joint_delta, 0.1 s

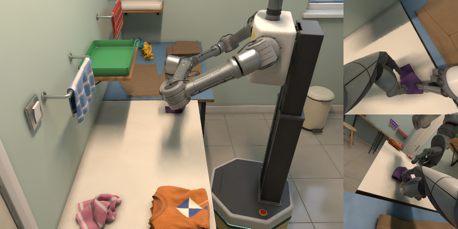R joints 27 48 -52 110 87 -42 -48, 499 -95 8, 3 30 -95, 6 95 31, 0, tips 27 85 102, 31 119 131, 5 43 70, -11 41 63. L joints 58 33 -75 113 56 -92 116, 520 13 85, -43 -23 -87, -78 -38 49, 21, tips 14 -25 134, 16 -77 135, 6 -47 80, -11 -44 71. Torso joints 770. Base. Camera 166 1436 984, 20 -80 -57, -97 -24 -1

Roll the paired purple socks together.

R500500500500499500501500t500501500i500499499m500500499r500500500 L511491462534431473528504t500502500i500499500m500500500r500500500 B500500500
